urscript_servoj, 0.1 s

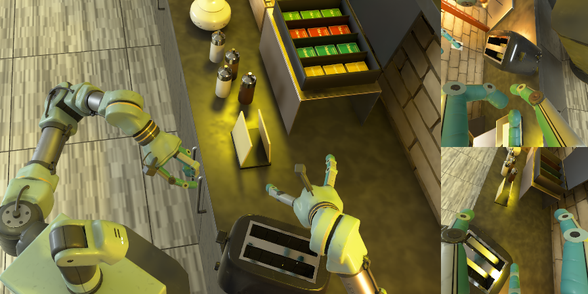R joints 98 60 -38 119 -124 123 -102, 439 -265 362, 63 37 -68, 53 -85 3, 142, tips 0 -82 147, 71 41 147, -71 41 147. L joints 83 32 -47 129 -105 87 -135, 357 -21 259, 3 -78 -62, -87 29 -40, 9, tips 0 0 147, 16 -10 109, -16 -9 109. Torso joints 337. Camera -122 -323 1268, 50 25 -83, 55 -83 8
servoj([1.7085, 1.0510, -0.6548, 2.0826, -2.1608, 2.1409, -1.7886]) # right
rq_move(0) # right
set_thumb([0.000, -0.082, 0.147]) # right
set_index([0.071, 0.041, 0.147]) # right
set_middle([-0.071, 0.041, 0.147]) # right
servoj([1.4453, 0.5520, -0.8135, 2.2441, -1.8246, 1.5267, -2.3569]) # left
rq_move(238) # left
set_thumb([0.000, 0.000, 0.147]) # left
set_index([0.016, -0.010, 0.109]) # left
set_middle([-0.016, -0.009, 0.109]) # left
set_torso([0.337])

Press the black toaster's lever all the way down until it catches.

servoj([1.7077, 1.0517, -0.6540, 2.0830, -2.1602, 2.1401, -1.7885]) # right
servoj([1.3728, 0.4356, -0.8877, 2.2393, -1.8727, 1.4826, -2.4059]) # left
set_index([0.016, -0.010, 0.108]) # left
